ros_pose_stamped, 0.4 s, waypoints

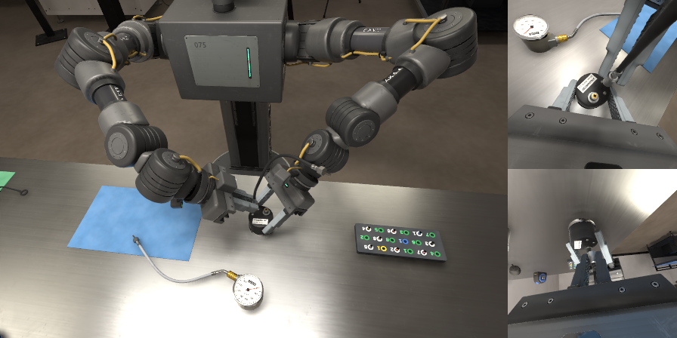R 582 143 84, -25 65 -72, -93 -36 0, 13. L 586 168 33, 40 -60 -69, -83 -56 0, 56. Camera 917 230 619, -62 -13 -77, -14 99 -6
right_pose: {position: {x: 0.5822, y: 0.1432, z: 0.0837}, orientation: {x: -0.764, y: 0.524, z: 0.311, w: 0.211}}
right_gripper: {position: 0.0126}
left_pose: {position: {x: 0.5860, y: 0.1675, z: 0.0333}, orientation: {x: 0.813, y: -0.432, z: 0.345, w: 0.184}}
left_gripper: {position: 0.0558}

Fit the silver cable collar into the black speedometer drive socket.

right_pose: {position: {x: 0.5816, y: 0.1660, z: 0.0813}, orientation: {x: -0.764, y: 0.524, z: 0.311, w: 0.212}}
right_gripper: {position: 0.0004}
left_pose: {position: {x: 0.5860, y: 0.1675, z: 0.0333}, orientation: {x: 0.813, y: -0.431, z: 0.344, w: 0.184}}
left_gripper: {position: 0.0422}
